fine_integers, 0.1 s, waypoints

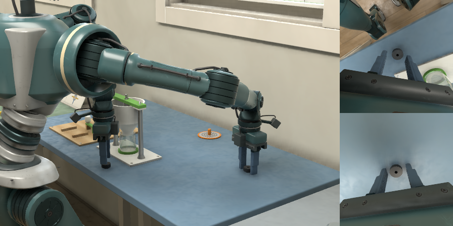R 493 -395 14, 0 0 -100, -33 -94 0, 44. L 238 -42 37, 0 -1 -100, 80 60 -1, 44. Base. Camera -858 -1261 658, 72 63 -28, 65 -76 -1
49314,-39524,1443,-30965,5245,-2,4399,23786,-4234,3700,13946,28108,-128,4384,0,0,0

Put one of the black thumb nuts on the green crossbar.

49300,-39520,1375,-31019,5354,34,4399,23792,-4223,3679,13952,28103,-131,4384,31,-28,2
